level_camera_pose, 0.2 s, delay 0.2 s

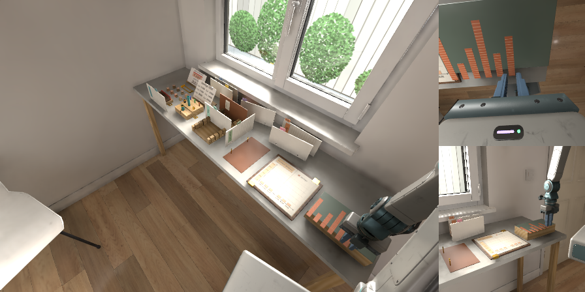R 424 702 204, 0 100 0, 67 0 -74, 19. Base. Camera 1541, 0 74 67, 100 0 0
R606675301500600500567500426019 B500500500

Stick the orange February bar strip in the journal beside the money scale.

R606677301
